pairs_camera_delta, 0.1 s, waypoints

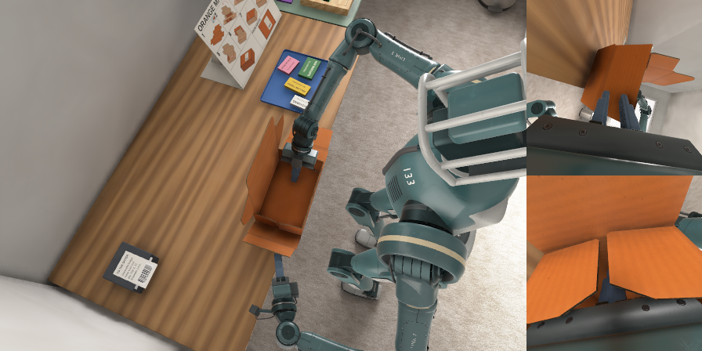R 108 8 1250, -12 76 64, 94 28 -17, 0. L 44 245 1063, -9 -82 57, -10 -56 -82, 19. Base. Camera 1171, -6 -40 -91

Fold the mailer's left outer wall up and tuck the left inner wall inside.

R: position x=+2 y=+2 z=+5 rotation rx=-0.5 ry=+0.1 rz=-0.2 grip=+1 | L: position x=-4 y=-19 z=-1 rotation rx=+0.2 ry=-3.5 rz=+2.2 grip=+1 | base forward=+0 left=+0 turn_left=+0.0
